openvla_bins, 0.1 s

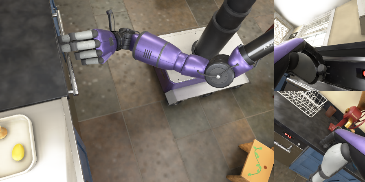R -322 -605 842, -12 40 91, -95 23 -23, 168, tips 26 -18 216, 37 182 218, 7 183 219, -22 184 213, -49 181 180. L -298 -178 824, -95 23 -23, -28 -22 93, 27, tips 26 -55 217, 42 -107 220, 11 -109 219, -17 -71 101, -38 -71 91. Camera 1504, 12 -40 -91

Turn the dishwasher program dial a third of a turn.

128 128 128 128 128 128 255 128 128 128 128 128 128 128 128 128 128 128 128 128 128 128 128 128 128 91 137 119 19 128 128 128 128 128 128 128 128 128 128 127 127 128 127 127
